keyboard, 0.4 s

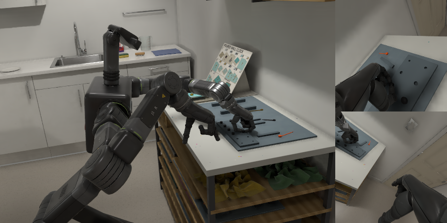R 79 460 938, 0 100 1, 100 0 9, 65, tips 15 -9 124, 15 99 126, 7 44 74, -10 40 66, -21 39 60. L 299 632 1318, 0 100 0, -99 0 16, 2, tips 18 -34 106, 19 -57 107, 6 -44 71, -10 -40 63, -21 -39 57. Base. Camera 645, -3 36 93, 100 7 0

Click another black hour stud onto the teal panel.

R> x1 L> r11 x2 thumb -1 -1 0 index 1 3 -1 middle 0 0 -4 ring 0 0 -4 little 0 0 -2
